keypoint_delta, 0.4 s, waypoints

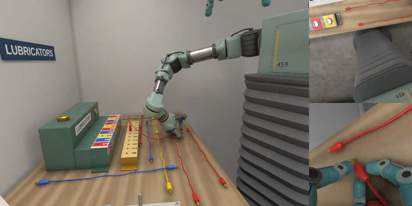R 117 367 862, 55 71 44, -55 70 -45, 21, tips 0 -20 147, 16 8 146, -17 8 146. L 195 -134 489, 0 100 0, -41 0 91, 142, tips 0 82 147, 71 -41 147, -71 -41 147. Base. Camera 384, -1 23 97, 100 3 0

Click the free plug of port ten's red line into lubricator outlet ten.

R500502501490514491513484510t500503500i483491492m517492493 L500500500499500500499500500 B500500500
